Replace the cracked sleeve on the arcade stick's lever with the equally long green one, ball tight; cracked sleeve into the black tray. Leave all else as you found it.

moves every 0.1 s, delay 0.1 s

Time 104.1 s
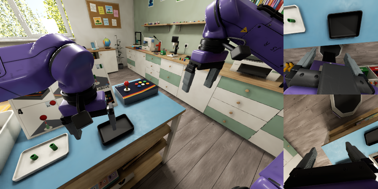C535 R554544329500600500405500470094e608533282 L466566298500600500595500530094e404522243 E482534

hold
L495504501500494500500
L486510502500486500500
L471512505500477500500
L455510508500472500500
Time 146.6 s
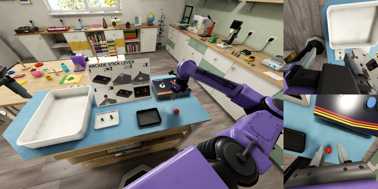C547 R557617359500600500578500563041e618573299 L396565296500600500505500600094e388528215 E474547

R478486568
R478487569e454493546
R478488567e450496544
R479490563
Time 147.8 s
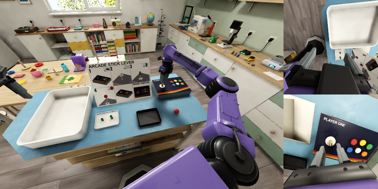C547 R544615398500600500578500563038e589571328 L396565296500600500505500600094e388528215 E474547

R500513501500500501494
R499525501500500501492
R500533501
R499532500
R500522500
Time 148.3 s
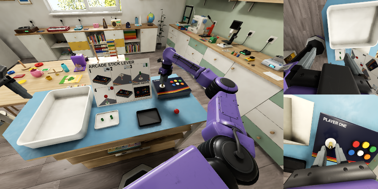C547 R544619398499600500578501563030e589572328 L396565296500600500505500600094e388528215 E474547

hold
hold
hold
hold
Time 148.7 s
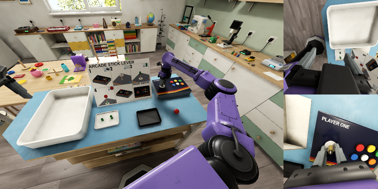C547 R544626398499600500578501563030e589574327 L396565296500600500505500600094e388528215 E474547

R500500500500500500479
hold
hold
hold
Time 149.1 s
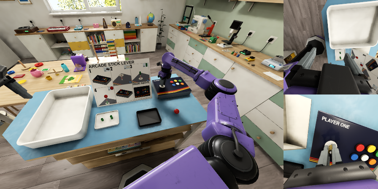C547 R544626398499600500578501563014e589574327 L396565296500600500505500600094e388528215 E474547

R500498500
R500487500
R500472500
R500454498e498487501
R498445494e499484499
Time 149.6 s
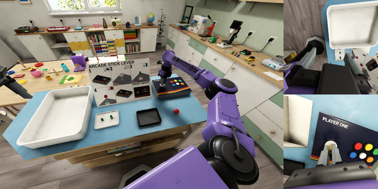C547 R544622398499600500578501563013e589573327 L396565296500600500505500600094e388528215 E474547

R491453479e506486496
R484470463e515491491
R478491449500500499500
R475506442
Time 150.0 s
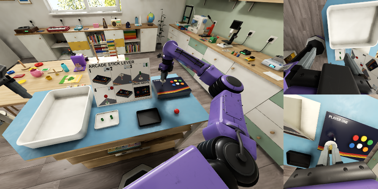C547 R541608391499600501578500563013e591569326 L396565296500600500505500600094e388528215 E474547

R473515438
R473519437
R473520436
R473520435
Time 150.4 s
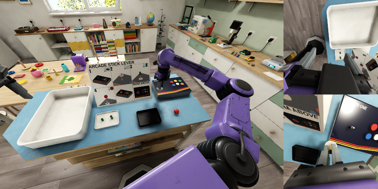C547 R533612373500600501578499563013e598569322 L396565296500600500505500600094e388528215 E474547

R473520435
R472521436
R472521436e500505500
R473521437e496505503
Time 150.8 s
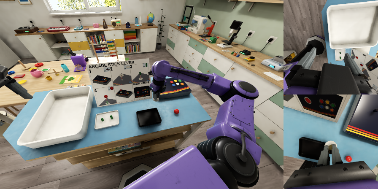C547 R524618353500600501578499563013e601570319 L396565296500600500505500600094e388528215 E474547

R475523441e494507505
R478524448
R484527462
R490527476
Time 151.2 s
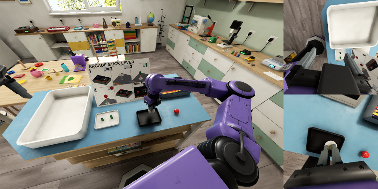C547 R517625336500600501578499563013e600571321 L396565296500600500505500600094e388528215 E474547

R496520488
hold
hold
hold
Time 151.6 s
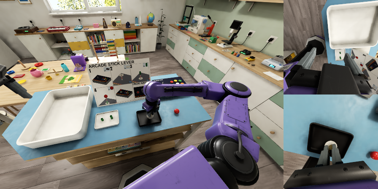C547 R515631331500600500578500563013e598573321 L396565296500600500505500600094e388528215 E474547

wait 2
R500502500
R500504500
R500506500
R500507500
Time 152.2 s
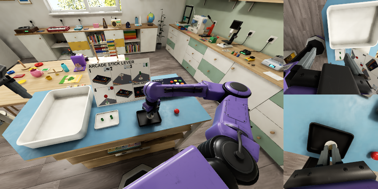C547 R515631331500600500578500563013e599573321 L396565296500600500505500600094e388528215 E474547

R500508500
R500508500
R500508500
R500507500
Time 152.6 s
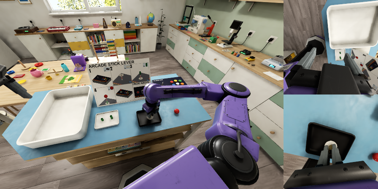C547 R515634331500600500578500563013e598574321 L396565296500600500505500600094e388528215 E474547

R500507500
R500508500
R500508500
R500508500
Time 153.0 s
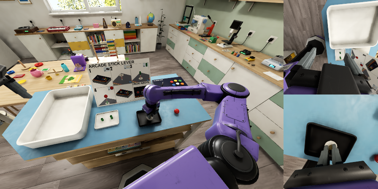C547 R515636331500600500578500563013e598575322 L396565296500600500505500600094e388528215 E474547

R500508500
R500508500
R500500500
hold
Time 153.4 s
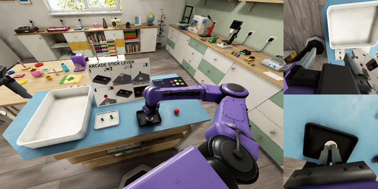C547 R515638331500600501578500563013e598575322 L396565297500600500505500600094e388528215 E474547

hold
hold
hold
hold
R500500500500500500515
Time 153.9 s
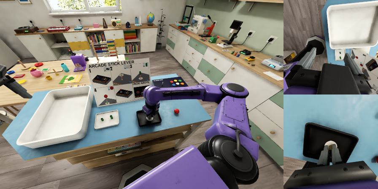C547 R515638331500600500578500563013e598575322 L396565296500600500505500600094e388528215 E474547

hold
hold
hold
R500499499
R500490499
